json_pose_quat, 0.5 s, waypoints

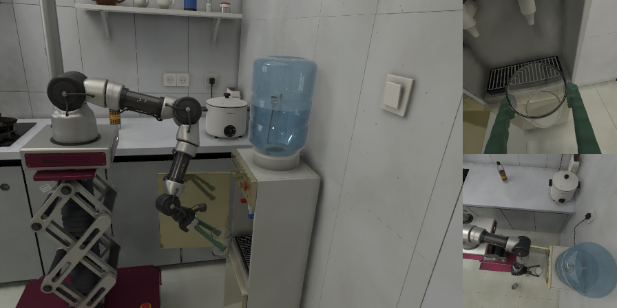R 548 -192 662, 75 0 -67, 0 -100 0, 81. Camera 329 -1210 1427, 22 91 -36, 97 -22 5
{"arm": {"position": [0.548, -0.192, 0.662], "rotation": [0.000, -0.913, -0.002, -0.408], "gripper": 0.081}}

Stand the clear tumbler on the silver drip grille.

{"arm": {"position": [0.568, -0.199, 0.623], "rotation": [-0.002, -0.914, -0.002, -0.407], "gripper": 0.062}}
